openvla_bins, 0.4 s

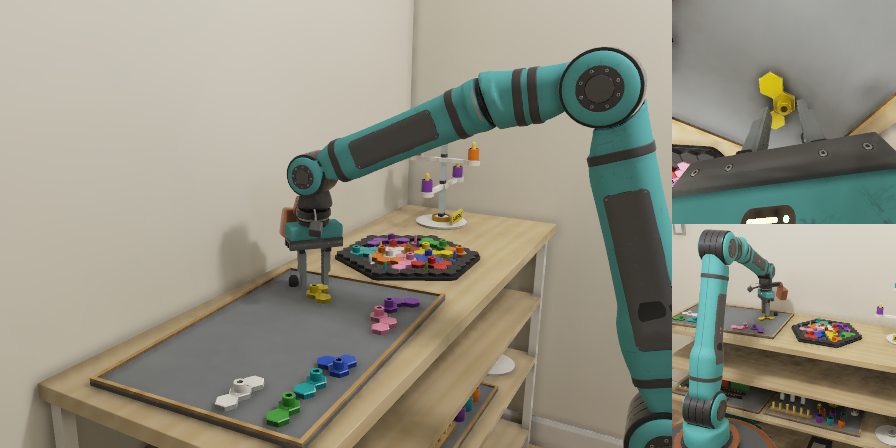R -45 115 1355, 0 96 26, -95 8 -30, 36. Camera 511, 0 -97 -26

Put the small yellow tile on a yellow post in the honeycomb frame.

128 136 130 128 128 128 82
